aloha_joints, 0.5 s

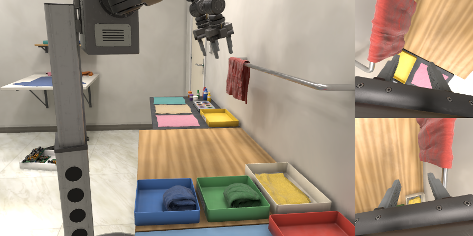R joints 111 4 -105 99 -70 -1 99, 550 -7 451, 32 8 -94, 95 -7 32, 59. L joints 112 25 -108 108 -68 -1 77, 569 157 450, 30 -9 -95, -95 7 -31, 61. Torso joints 941. Base. Camera -106 -1198 537, 33 90 -28, 94 -34 1
[1.951, 0.442, -1.894, 1.878, -1.187, -0.014, 1.350, 0.55, 1.935, 0.072, -1.835, 1.729, -1.224, -0.011, 1.723, 0.53, 0.941, 0.000, 0.000, 0.000]

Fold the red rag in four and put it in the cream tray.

[1.964, 0.431, -1.897, 1.718, -1.181, 0.072, 1.169, 0.58, 1.952, 0.049, -1.835, 1.591, -1.234, 0.058, 1.654, 0.57, 0.941, 0.000, 0.000, 0.000]
